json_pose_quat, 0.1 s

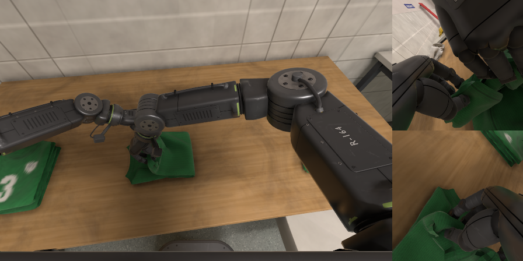R 392 139 896, 4 -31 -95, -6 95 -31, 2, tips 16 34 103, 24 49 106, 3 49 105, -11 44 103, -23 44 92. L 485 153 897, 4 -30 -95, -20 93 -31, 0, tips 17 -37 102, 23 -50 106, 3 -50 105, -11 -44 102, -24 -45 92. Base. Head 0 55. Camera 126 2 1424, 57 0 -82, 0 -100 0
{"right": {"position": [0.392, 0.139, 0.896], "rotation": [0.016, -0.034, 0.987, -0.156], "gripper": 0.002, "thumb": [0.016, 0.034, 0.103], "index": [0.024, 0.049, 0.106], "middle": [0.003, 0.049, 0.105], "ring": [-0.011, 0.044, 0.103], "little": [-0.023, 0.044, 0.092]}, "left": {"position": [0.485, 0.153, 0.897], "rotation": [0.005, -0.103, 0.982, -0.156], "gripper": 0.000, "thumb": [0.017, -0.037, 0.102], "index": [0.023, -0.050, 0.106], "middle": [0.003, -0.050, 0.105], "ring": [-0.011, -0.044, 0.102], "little": [-0.024, -0.045, 0.092]}, "base": [0.000, 0.000, 0.000], "head": [-0.001, 0.960]}

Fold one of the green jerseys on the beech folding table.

{"right": {"position": [0.389, 0.152, 0.878], "rotation": [0.015, -0.034, 0.987, -0.156], "gripper": 0.000, "thumb": [0.017, 0.061, 0.088], "index": [0.017, 0.032, 0.098], "middle": [0.004, 0.039, 0.101], "ring": [-0.011, 0.042, 0.102]}, "left": {"position": [0.483, 0.165, 0.877], "rotation": [0.009, -0.103, 0.982, -0.157], "thumb": [0.017, -0.060, 0.089], "index": [0.017, -0.032, 0.098], "middle": [0.004, -0.042, 0.102], "ring": [-0.010, -0.043, 0.102]}}
